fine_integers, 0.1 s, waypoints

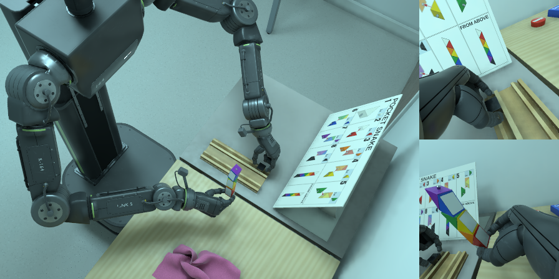R 552 -47 92, 28 80 -52, 95 -19 23, 10, tips 13 23 104, 13 54 106, 5 38 53, -9 36 47, -18 35 43. L 580 118 37, -1 -38 -92, -100 0 1, 20, tips 13 -17 104, 13 -62 105, 5 -37 63, -8 -34 55, -18 -33 50. Base. Camera 700 -488 1292, -22 41 -88, 83 55 5
55162,-4735,9240,-17537,-16470,-11998,980,1324,2339,10367,1327,5390,10558,539,3769,5262,-869,3570,4668,-1830,3522,4298,57959,11821,3713,20058,-19979,3890,2004,1272,-1658,10450,1253,-6191,10546,505,-3653,6261,-809,-3390,5548,-1786,-3319,5017,0,0,0

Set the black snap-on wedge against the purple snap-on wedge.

55133,-4764,9214,-17532,-16463,-11999,0,1399,3774,9935,1507,3966,10091,537,3775,5263,-806,3421,4793,-1769,3430,4294,57985,11607,3025,20132,-19888,4040,1343,1272,-2158,10450,1253,-5591,10546,498,-3658,6303,-795,-3347,5512,-1774,-3275,4989,42,59,0
